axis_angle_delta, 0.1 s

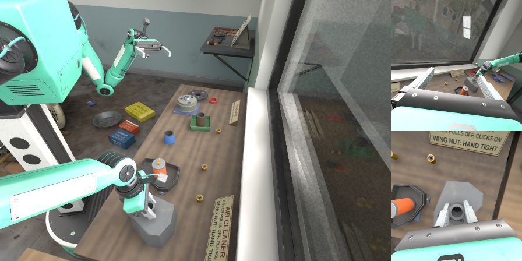R 405 -443 839, 28 -1 -96, -1 -100 0, 34. L 449 104 1118, 44 -90 -7, -89 -44 14, 110. Camera 478 -768 1414, 13 75 -64, 99 -15 2

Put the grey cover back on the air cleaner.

right position: 0.0 0.0 1.3; rotation: -0.80 -0.56 -0.20 0.1; gripper: 2.5
left position: 0.0 0.0 0.0; rotation: -0.96 -0.26 -0.04 0.1
